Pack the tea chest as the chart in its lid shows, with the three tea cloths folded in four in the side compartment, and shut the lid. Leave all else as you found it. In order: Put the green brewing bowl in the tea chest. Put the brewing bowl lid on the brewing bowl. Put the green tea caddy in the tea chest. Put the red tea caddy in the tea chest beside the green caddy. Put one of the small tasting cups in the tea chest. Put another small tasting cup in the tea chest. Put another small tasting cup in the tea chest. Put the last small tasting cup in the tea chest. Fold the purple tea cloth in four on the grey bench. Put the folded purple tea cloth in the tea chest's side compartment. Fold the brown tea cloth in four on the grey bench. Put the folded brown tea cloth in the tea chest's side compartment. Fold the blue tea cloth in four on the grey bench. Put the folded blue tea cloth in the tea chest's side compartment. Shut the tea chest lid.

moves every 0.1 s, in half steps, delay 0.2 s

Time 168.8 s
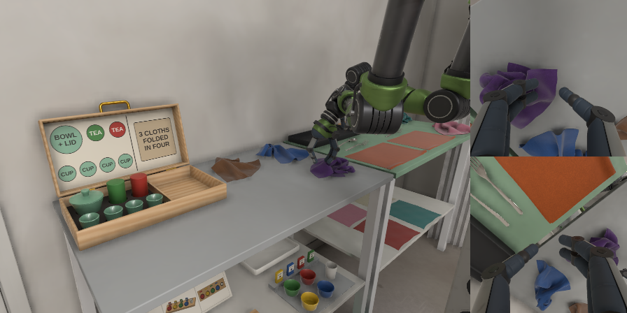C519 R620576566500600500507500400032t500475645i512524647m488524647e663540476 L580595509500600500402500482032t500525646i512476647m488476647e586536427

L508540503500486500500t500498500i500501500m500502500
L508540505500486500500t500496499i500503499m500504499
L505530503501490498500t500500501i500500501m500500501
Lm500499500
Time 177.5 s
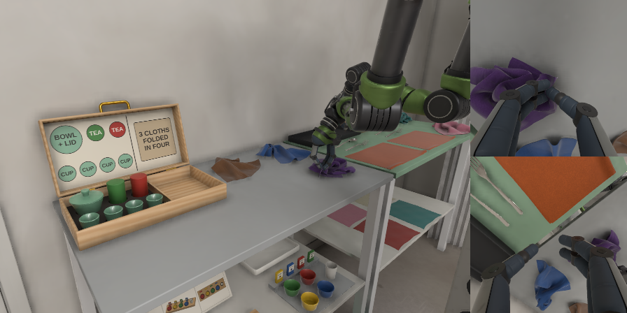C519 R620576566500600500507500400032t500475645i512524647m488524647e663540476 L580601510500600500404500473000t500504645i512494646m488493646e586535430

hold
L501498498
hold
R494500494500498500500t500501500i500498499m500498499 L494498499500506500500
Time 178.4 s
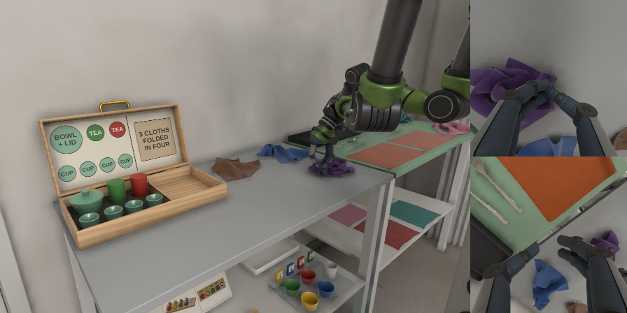C519 R617578565500600500511500401027t500477645i512521646m488521646e663540475 L578601511500600500402500482000t500504645i512494646m488493646e585536428

R466512474502484501500t500502500i500499500m500499500 L466498498502534501500
R466514474502484501500t500498501i500502501m500502501 L466498498502532501500
R467514473500486500500t500499501i500501501m500502501 L466498498500532500500
R465514473500486500500 L465498499500534500500
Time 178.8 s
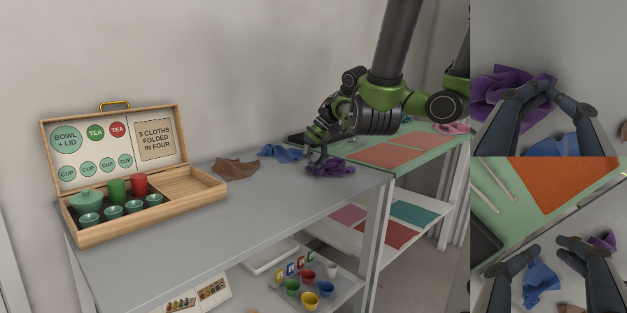C519 R612580561501600500518500402024t500479645i512520646m488520646e664540474 L573601511500600500400500498000t500504645i512494646m488493646e584537425

R467514473500486500500 L465496499500534500500
R467516473499484502500 L466498498502534501500
R469518474499484502500 L466498498502534501500
R469520474500484500500 L466498498502534501500
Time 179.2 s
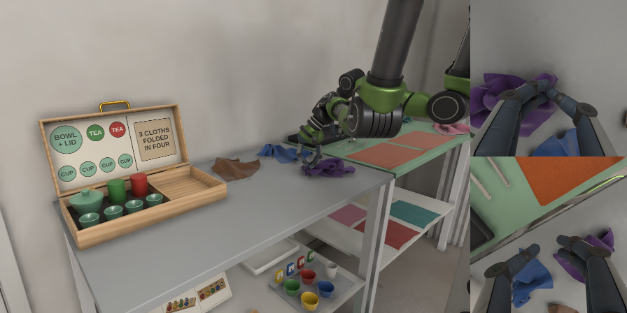C519 R607582557501600500526500403026t500478646i512521647m488521647e664541473 L568600511500600499401500517000t500504645i512494646m488493646e583538422

R469520474500486500500 L466498498502534501500
R469520474502488501500 L466498498500532500500
R471520475502488501500 L466498498500532500500
R471522475500488500500 L465496499502532501500
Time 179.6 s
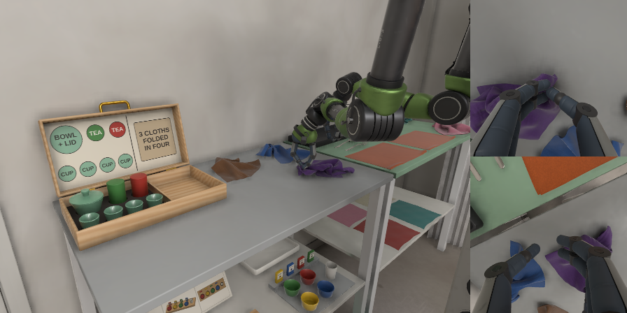C519 R602585553501600500534500406026t500478646i512521647m488521647e664541472 L562600511500600500406500535000t500504645i512494646m488493646e582539418

R471522475500488500500 L465496499502534501500
R471522475499488502500 L465498499502534501500
R473524476499488502500 L468498499500534500500
R473524476500488500500 L468498499500534500500
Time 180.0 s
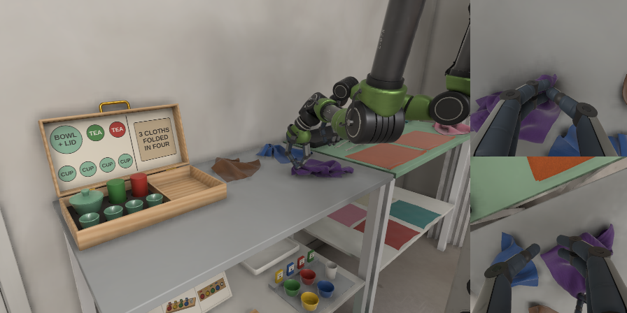C519 R597589550501600500540500409026t500478646i512521647m488521647e664541471 L557600511500600500414500552000t500504645i512494646m488493646e580539416

R478520479500490500500 L472496499502528501500
R485512486
L491498499
hold
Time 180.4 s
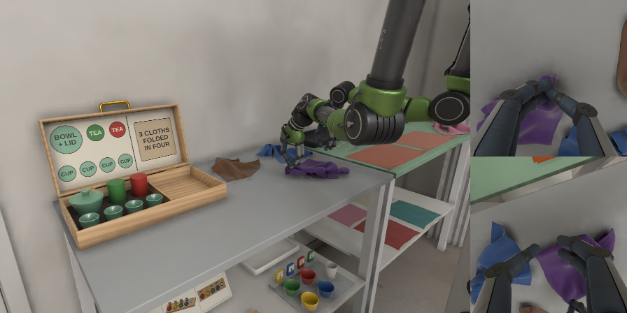C519 R592593546501600500547500412026t500478646i512521647m488521647e663541471 L551600511500600500426500568000t500504645i512494646m488493647e579540414

L501500498500502500500
L501500498
hold
hold
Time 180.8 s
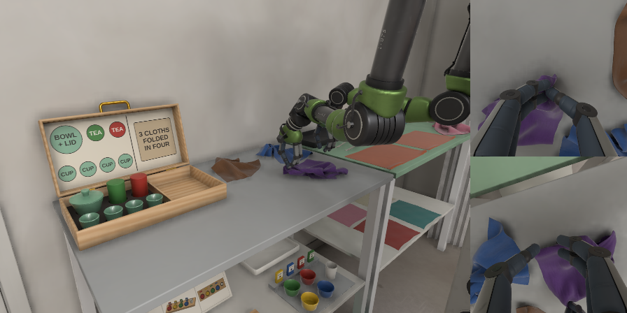C519 R591594545500600500547500412026t500478646i512521647m488521647e663541471 L550600511500600500428499569000t500504645i512494646m488493647e579540414

hold
R481508493502494501500
R460518489502490501500
R443528486502486501500
R436530486500486500500
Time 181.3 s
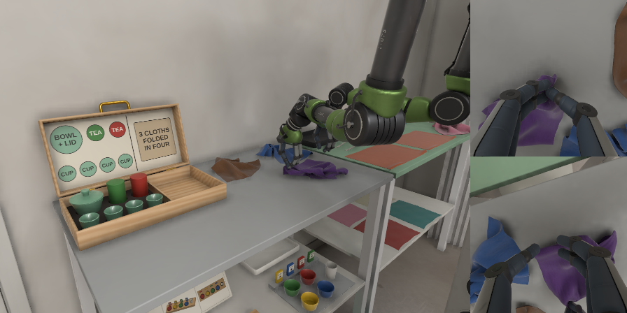C519 R590594545500600500549500413026t500478646i512521647m488521647e663541471 L550600511500600500428500569000t500504645i512494646m488493647e579540414

R434532485500486500500
R438530485499486502500
R456520487
R476510492501494503500
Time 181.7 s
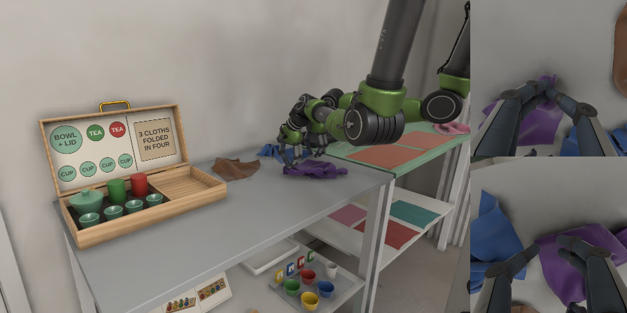C519 R579600543500600500556500417026t500478646i512521647m488521647e657540475 L550600511500600500428500569000t500504645i512494646m488493647e579540414

hold
hold
hold
R501500498
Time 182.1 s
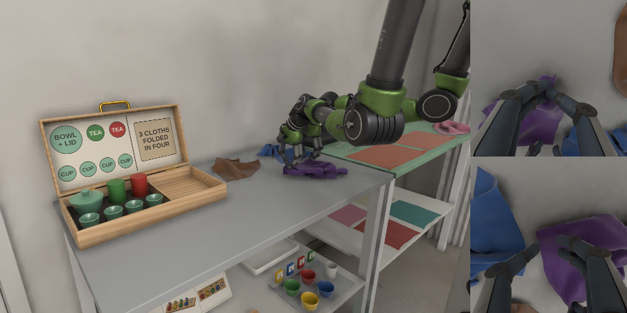C519 R576602542499600500558501419026t500478646i512521647m488521647e655539476 L550600511500600500428500569000t500504645i512494646m488493647e579540414

R501504498
R501506498
R501508498
R501510498
R501510498
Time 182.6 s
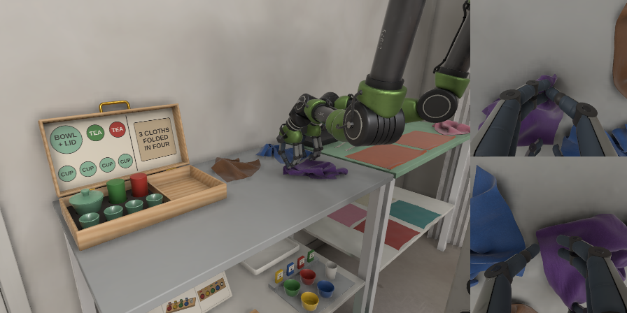C519 R576602542499600500558501419026t500478646i512521647m488521647e655539476 L550600511500600500428500569000t500504645i512494646m488493647e579540414

R501512498
R501512498498500499500
R501512498
R501510498
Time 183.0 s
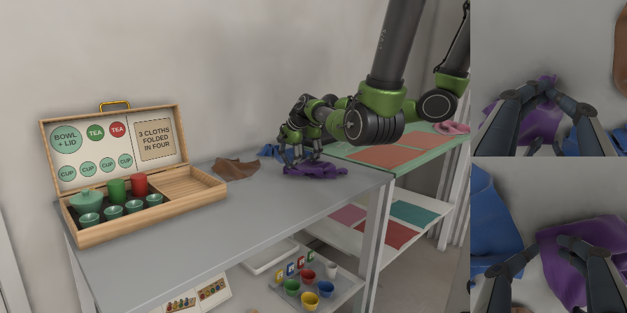C519 R576604542499600500558501419026t500478646i512521647m488521647e655539476 L550600511500600500428500569000t500504645i512494646m488493647e579540414

R501510498
R501510498
R501510498
R501510498
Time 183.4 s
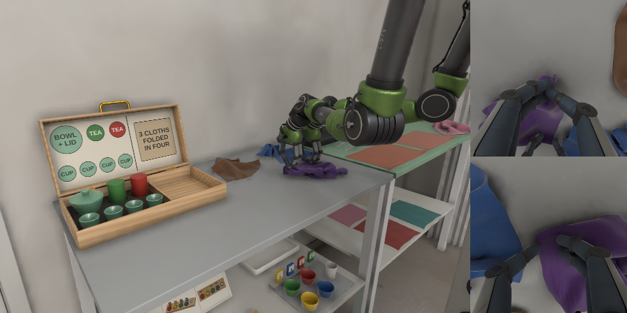C519 R576606542500600500558500419026t500478646i512521647m488521647e655539477 L550600511500600500428500569000t500504645i512494646m488493647e579540414

R501510498
R501498498
hold
Ri500501500
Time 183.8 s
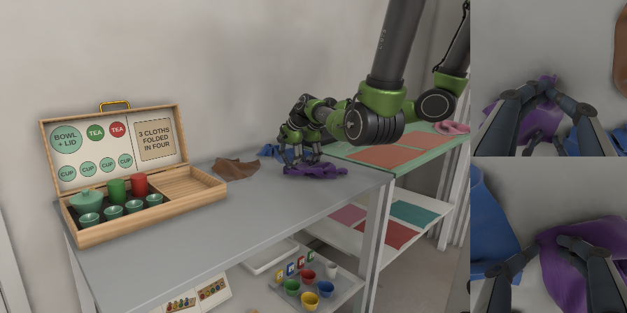C519 R576607542500600500558500419026t500478646i512521646m488521647e654539477 L550600511500600500428500569000t500504645i512494646m488493647e579540414

hold
hold
hold
hold
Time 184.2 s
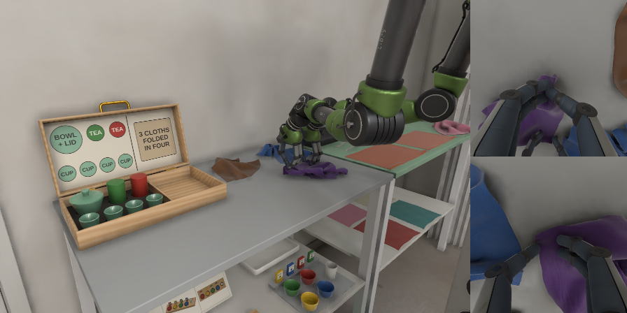C519 R576607542500600499558500419026t500478646i512521646m488521647e655539477 L550600511500600500428500569000t500504645i512494646m488493647e579540414

R501502498
R501504498
R501506498
R501506498
hold
Ri500500501
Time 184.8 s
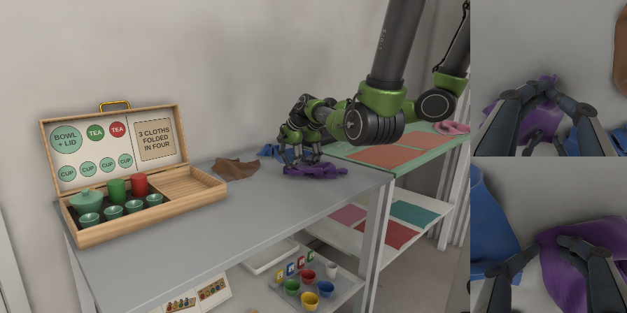C519 R576607542500600500558500419026t500478646i512521646m488521647e655539477 L550600511500600500428500569000t500504645i512494646m488493647e579540414

hold
hold
Rt500505500i500496501m500495500
hold
Rt500505500m500495500
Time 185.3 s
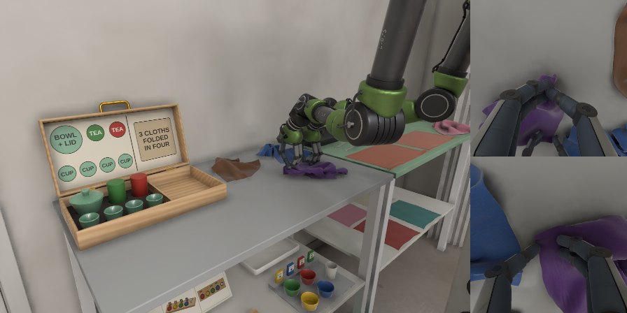C519 R576608542500600499558500419026t500478646i512521646m488521647e654539477 L550600511500600500428500569000t500504645i512494646m488493647e579540414

R501504498t500505500i500496500m500495500
Rt500505500i500496500m500495500
Rt500505500i500496501m500495500
Rt500505500i500496501m500495500
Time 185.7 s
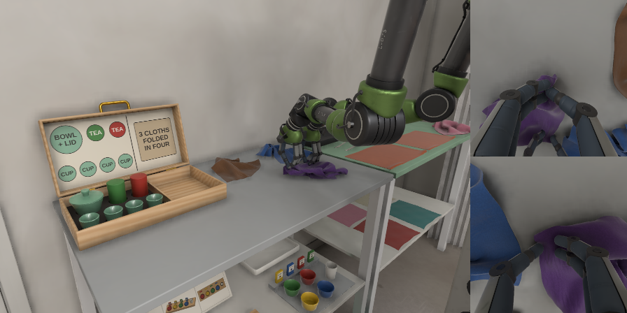C519 R576608542500600499558499419015t500484646i512517646m488516647e654539477 L550600511500600500428500569000t500504645i512494646m488493647e579540414

Rt500506500i500496501m500495500
Rt500506500i500496501m500494500
Rt500507499i500495500m500494499
Rt500507499i500495500m500494500
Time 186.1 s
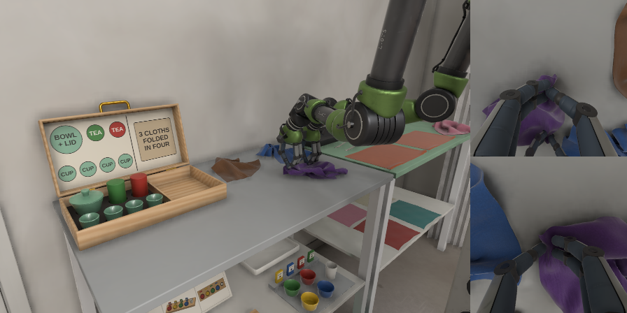C519 R575607542500600500558500419006t500489646i512513647m488511647e654539477 L550600511500600500428500569000t500504645i512494646m488493647e579540414

Rt500507499i500499500m500494500
Rt500502499i500501500
Rm500493499
Rt500510495i500493497m500492496
